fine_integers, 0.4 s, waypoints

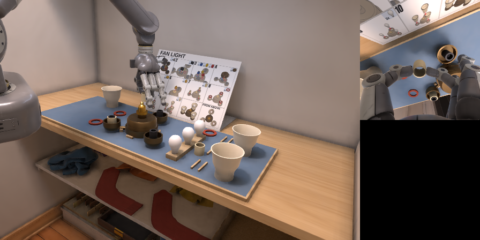R 615 283 107, 1 -2 -100, -6 -100 2, 28, tips 0 -28 157, 30 100 175, 0 23 160, -30 99 175. Base. Camera 77 -646 440, 57 73 -38, 80 -60 6
61497,28266,10698,31222,-985,94,2779,0,-2767,15746,3034,9967,17452,0,2342,15951,-3034,9905,17455,0,0,0

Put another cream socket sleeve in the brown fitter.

62946,19601,9790,30895,2627,80,1295,0,-2339,15569,3034,9764,17551,0,1694,15699,-3034,9412,17588,5,0,-1
